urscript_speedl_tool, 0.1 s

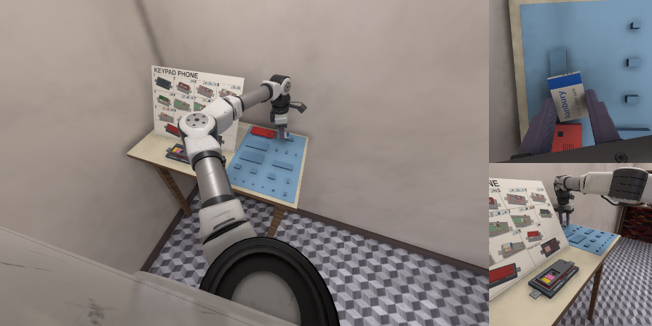R 173 490 588, 21 98 -3, -15 1 -99, 33. Camera 530, 0 77 64, 100 0 0

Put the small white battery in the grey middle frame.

speedl(in_tool([-0.132, 0.121, -0.087, -0.02, -0.06, 0.09]), a=5)
rq_move(189)
